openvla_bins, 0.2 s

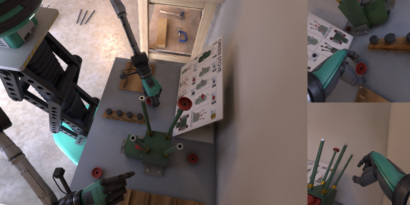R -77 215 578, 84 -24 49, 39 -38 -84, 20, tips 15 23 124, 15 71 125, 7 43 74, -10 40 66, -21 39 60. L -19 -14 994, -2 49 87, -57 -72 39, 60, tips 15 -9 124, 23 -84 126, 6 -84 125, -10 -40 66, -21 -39 60. Base. Camera 883, 2 -49 -87

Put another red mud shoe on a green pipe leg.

128 128 128 128 128 128 53 128 128 128 128 128 128 128 128 128 128 128 128 128 128 128 128 129 129 128 128 128 159 128 128 128 128 128 128 128 128 128 128 128 128 128 128 128 128 128 128
